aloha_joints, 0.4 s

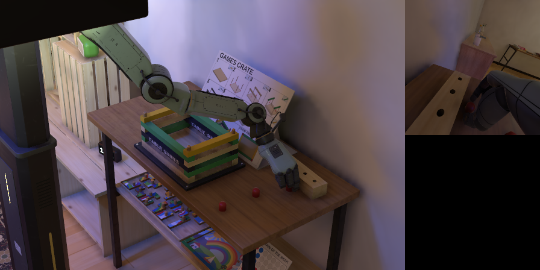R joints 27 29 44 -40 -55 99, 633 -381 26, 25 -6 -97, -20 -98 0, 19, tips 20 29 149, 20 82 150, 8 52 89, -13 49 80. Torso joints 825. Base. Camera -665 -1613 1289, 52 68 -52, 80 -60 0
[0.463, 0.504, 0.771, -0.699, -0.958, 1.720, 0.16, 0.020, 0.029, 0.149, 0.020, 0.082, 0.150, 0.008, 0.052, 0.089, -0.013, 0.049, 0.080, 0.825, 0.000, 0.000, 0.000]

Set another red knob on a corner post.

[0.464, 0.511, 0.747, -0.707, -0.945, 1.736, 0.12, 0.020, 0.035, 0.149, 0.020, 0.079, 0.150, 0.007, 0.053, 0.090, -0.013, 0.049, 0.079, 0.825, 0.000, 0.000, 0.000]
